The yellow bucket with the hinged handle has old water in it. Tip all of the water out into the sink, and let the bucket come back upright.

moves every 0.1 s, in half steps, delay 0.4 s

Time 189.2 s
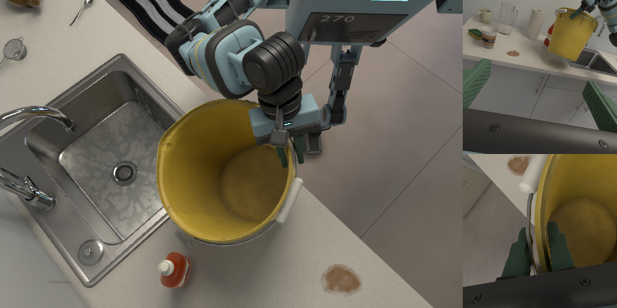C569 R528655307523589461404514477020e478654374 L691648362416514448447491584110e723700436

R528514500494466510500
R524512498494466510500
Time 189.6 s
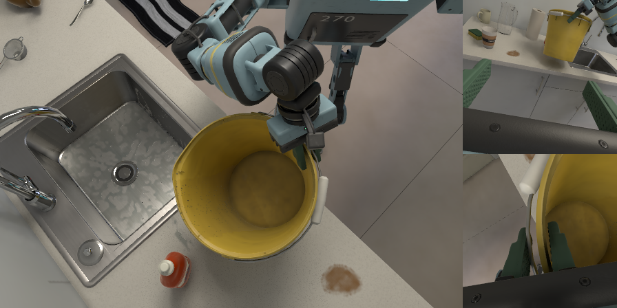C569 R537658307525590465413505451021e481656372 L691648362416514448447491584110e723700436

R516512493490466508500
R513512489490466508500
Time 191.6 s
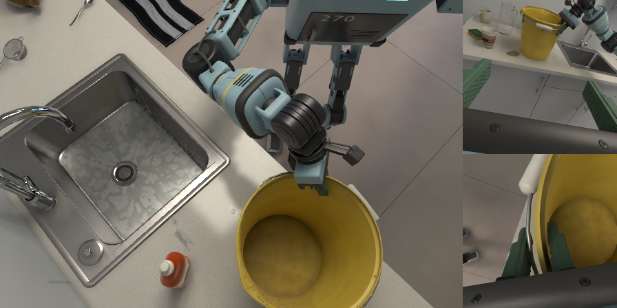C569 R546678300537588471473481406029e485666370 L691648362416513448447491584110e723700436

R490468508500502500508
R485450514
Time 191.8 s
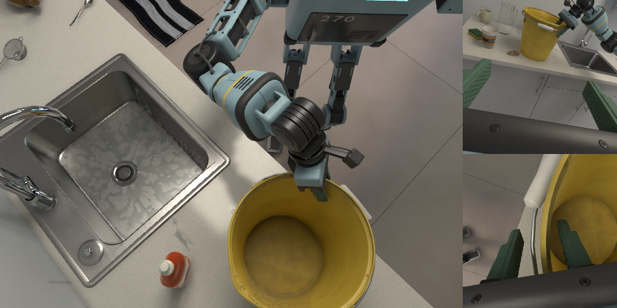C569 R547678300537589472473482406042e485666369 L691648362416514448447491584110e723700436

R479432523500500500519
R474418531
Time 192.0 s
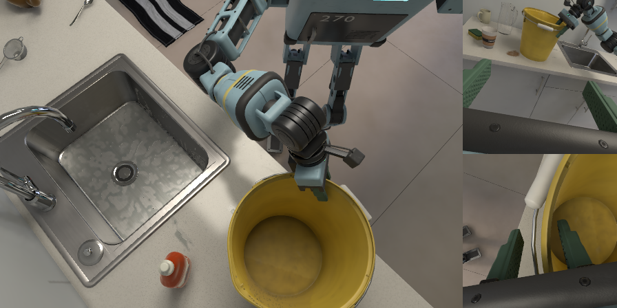C569 R546677300537589472473482406042e485665370 L691648362416513448447491584110e723700436

R472418539500500500540
R473424549500498500540
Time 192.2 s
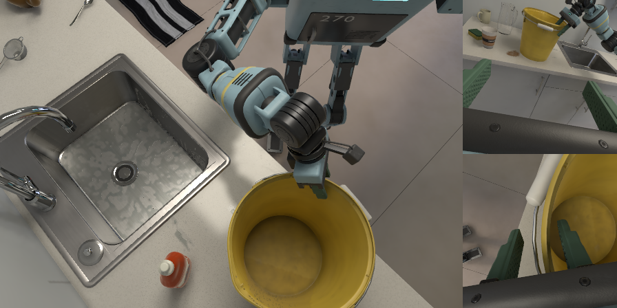C569 R545673301536589472472482406050e484662370 L691648362416513448447491584110e723700436

R476436560500498500532e467462524
R480454565e457466533
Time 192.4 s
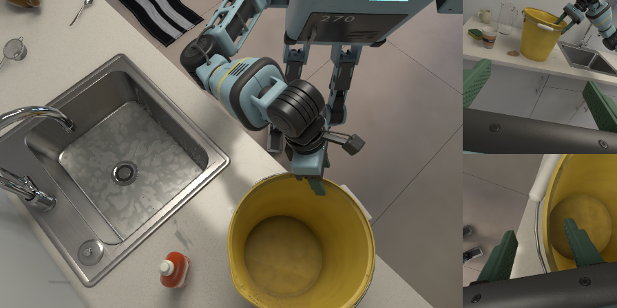C569 R543665304537589472472482406065e483658371 L691648362416513448447491584110e723700436

R483470560e460474532
R489484542502500501500e471484525
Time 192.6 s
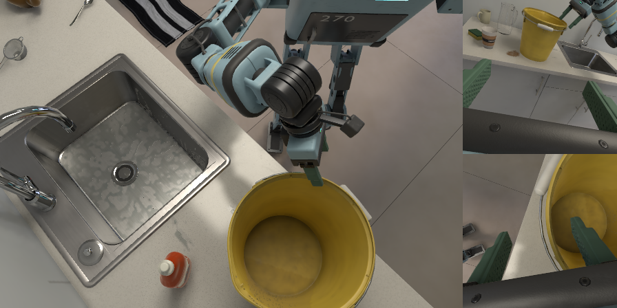C569 R540656309537589472472482406086e481654372 L691648362416513448447491584110e723700436

R496494523e485492514
Re493492508
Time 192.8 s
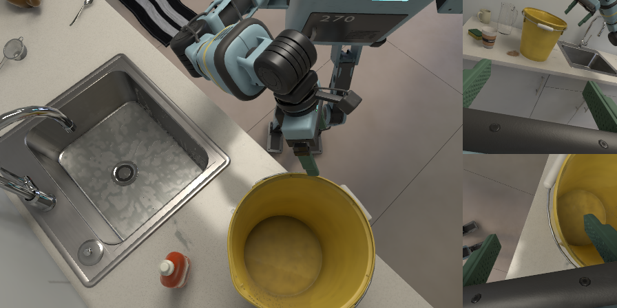C569 R537649316537588472473481406110e476650376 L691648362416513448447491584110e723700436

hold
hold
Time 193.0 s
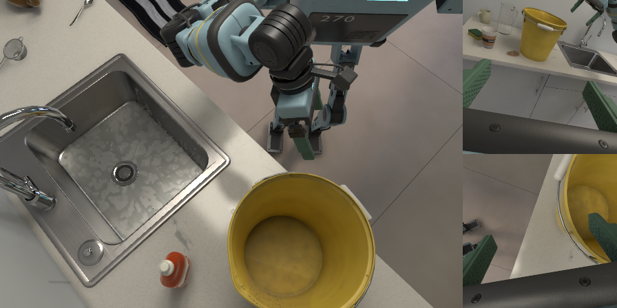C569 R535647322537588472472481406110e473648379 L691648362416513448447491584110e723700436

hold
R500500500
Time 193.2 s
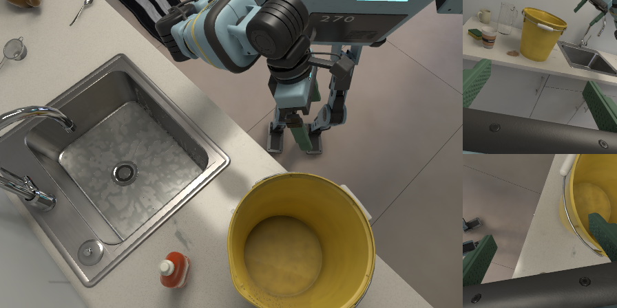C569 R535646324537589472472481406110e472647380 L691648362416513448447491584110e723700436

hold
R498502499
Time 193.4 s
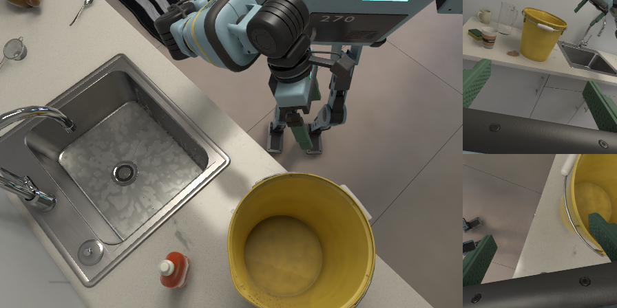C569 R535646324537589472472482406110e472647380 L691648362416513448447491584110e723700436

hold
hold
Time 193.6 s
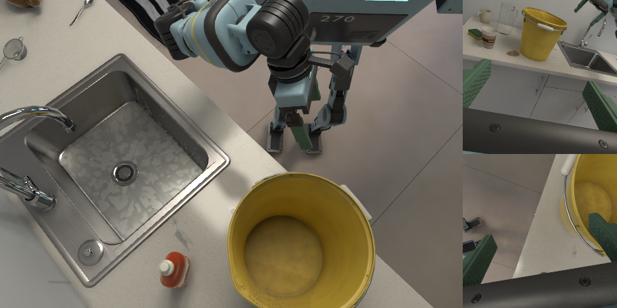C569 R535646324537589472472482406110e472647380 L691648362416513448447491584110e723700436

hold
hold
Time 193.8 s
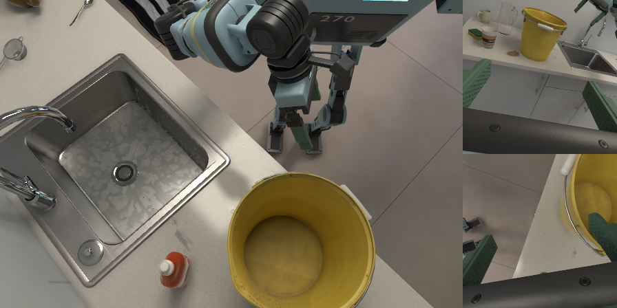C569 R535646324537589472473482406110e472647380 L691648362416513448447491584110e723700436

hold
hold
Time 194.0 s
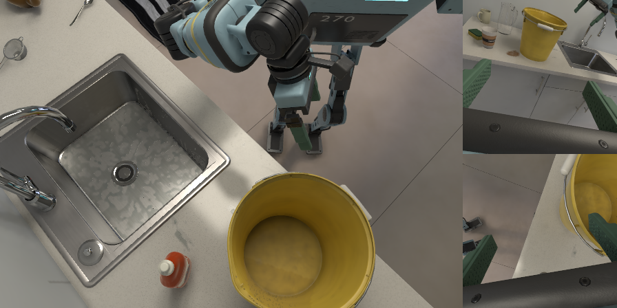C569 R535646324537589472473482406110e472647380 L691648362416513448447491584110e723700436

hold
hold
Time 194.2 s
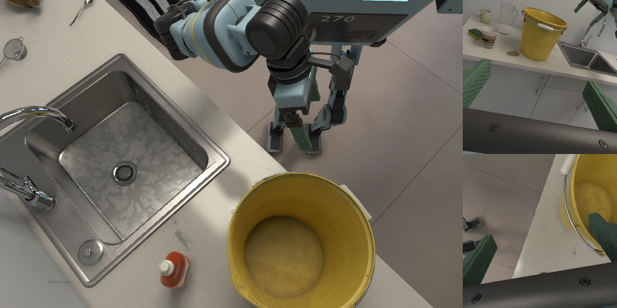C569 R535646324537589472473482406110e472647380 L691648362416513448447491584110e723700436

hold
hold
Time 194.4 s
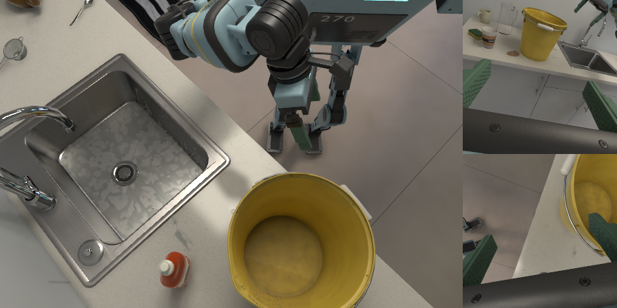C569 R535646324537589472473482406110e472647380 L691648362416513448447491584110e723700436

hold
hold
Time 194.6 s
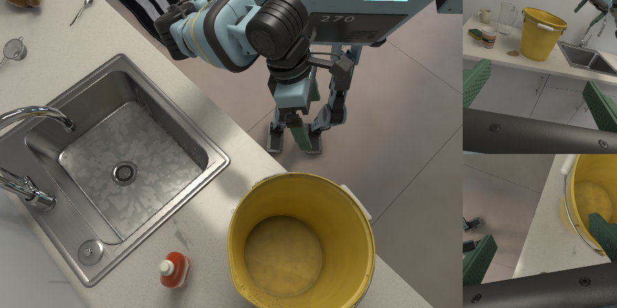C569 R535646324537589472473482406110e472647380 L691648362416513448447491584110e723700436

hold
hold
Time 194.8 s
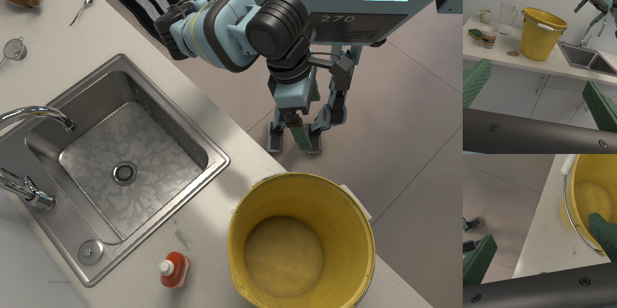C569 R535646324537589472473482406110e472647380 L691648362416513448447491584110e723700436

hold
hold
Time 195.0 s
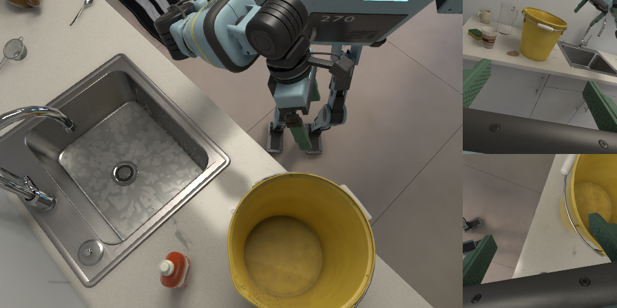C569 R535646324537589472473482406110e472647380 L691648362416513448447491584110e723700436

hold
hold
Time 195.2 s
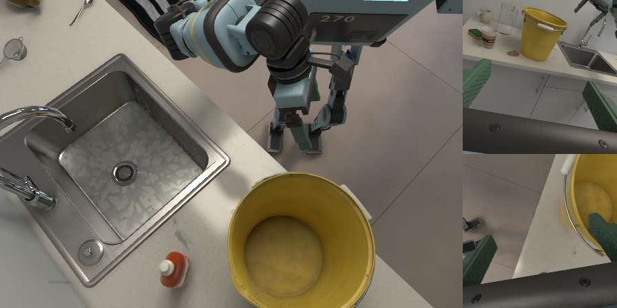C569 R535646324537589472473482406110e472647380 L691648362416513448447491584110e723700436

hold
hold
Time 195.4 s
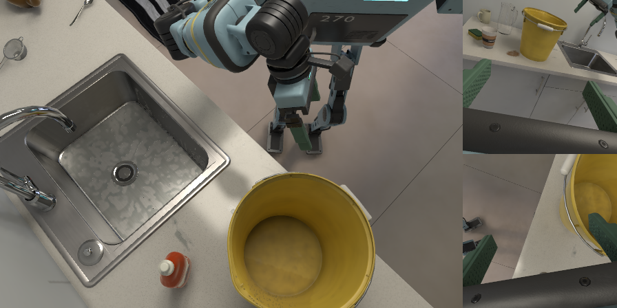C569 R535646324537589472473482406110e472647380 L691648362416513448447491584110e723700436

done
